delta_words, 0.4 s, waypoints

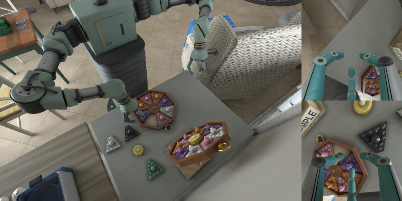R -95 684 311, 32 93 -16, -84 36 41, 46, tips 0 -31 147, 27 15 146, -27 16 147. L 271 628 583, 12 93 -36, 29 -38 -88, 46, tips 0 31 146, 27 -16 147, -27 -16 147. Base. Camera 763, -3 85 52, 100 3 0

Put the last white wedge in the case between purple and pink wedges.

R left 142 down 11 near 118 tipaway 1 cw 30 tipleft 1 open 1t500500500i500500500m500500500 L left 1 close 1t500500500i499500500m500500500 B500500500
